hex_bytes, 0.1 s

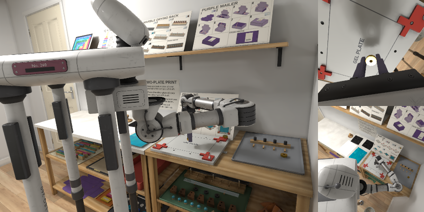R 143 456 1062, 1 100 0, 2 0 -100, 29. Base. Camera 1326, -2 23 97, 100 7 0

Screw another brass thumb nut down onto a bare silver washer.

7257AC7FA8038035B2FFF800800800
